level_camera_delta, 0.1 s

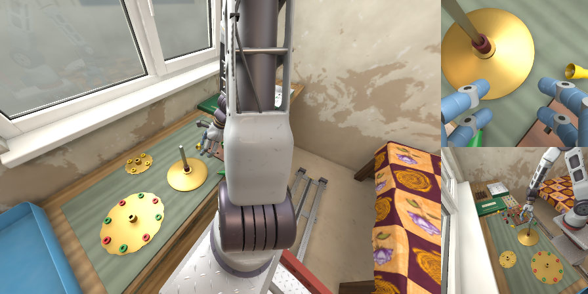R -70 502 488, -43 90 -5, -8 2 100, 52, tips 18 -34 146, 18 34 147, -18 34 146, -18 -34 146. Base. Head -53 45. Camera 623, 0 71 71, 100 0 0

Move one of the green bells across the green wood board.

R521500500499537483501t500499500i500501500m500500500r500500500 B500500500
